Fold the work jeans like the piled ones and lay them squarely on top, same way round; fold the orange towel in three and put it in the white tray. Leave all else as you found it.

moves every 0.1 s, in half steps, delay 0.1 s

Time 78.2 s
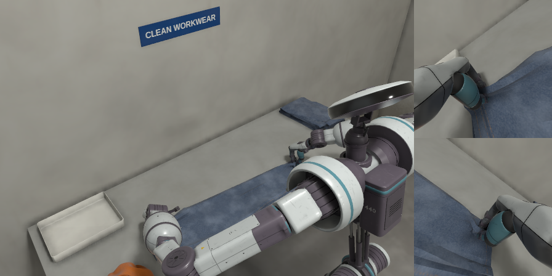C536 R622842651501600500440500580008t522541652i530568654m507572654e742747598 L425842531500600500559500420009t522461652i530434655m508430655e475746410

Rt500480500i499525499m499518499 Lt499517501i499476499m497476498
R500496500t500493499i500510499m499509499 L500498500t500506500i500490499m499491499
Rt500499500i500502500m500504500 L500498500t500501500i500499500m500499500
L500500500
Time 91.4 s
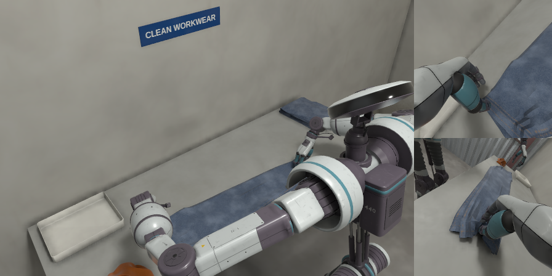C536 R632841643500600500420500441001t523558652i530581654m506578654e735746603 L427816525499600500520500402050t521478653i530407655m506407654e475730401

R480448484499500498500
R476450481
R473452480501500497500
R472458479
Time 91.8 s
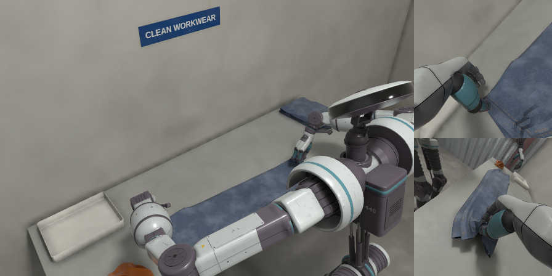C536 R626829639501600500419501441001t523558652i530581654m506577654e736742604 L427816525499600500520500402050t521478653i530407655m506407654e475730401

R472462479
R478472480
R483482486499500498500
hold
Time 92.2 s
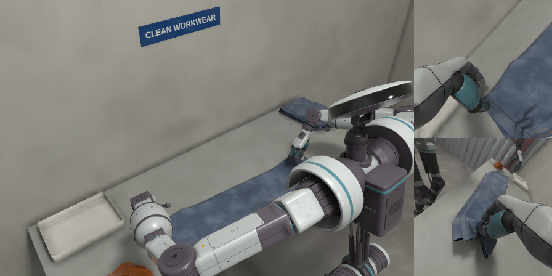C536 R622822636502600501419502441001t523558652i530581654m506577654e735741605 L427816525499600500520500402050t521478653i530407655m506407654e475730401

R497498499
hold
hold
hold
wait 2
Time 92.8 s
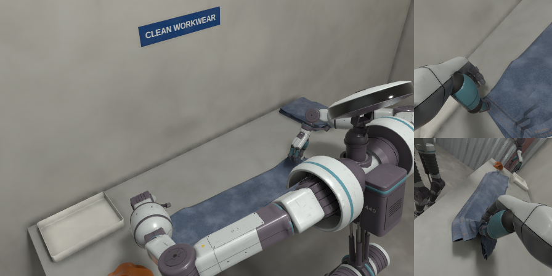C536 R621822635502600500419502441001t523558652i530581654m506577654e735741605 L427816525499600500520500402050t521478653i530407655m506407654e475730401

R500498500
R497496499
R494492497
R492488493
R488482491503500501500
